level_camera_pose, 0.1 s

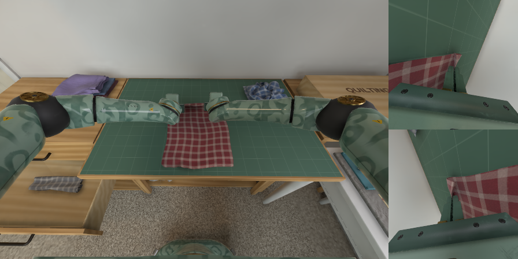R 85 456 509, 0 60 80, -1 80 -60, 2. L -83 459 501, 1 60 80, 1 -80 60, 2. Base. Head 0 52. Camera 1282, 0 78 62, 100 0 0
R521614377500560580499580440002 L479615375501560580501420560002 B500500500 E500500

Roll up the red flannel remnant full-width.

R521615376500558581499581442002 L479616374501559581501419559000
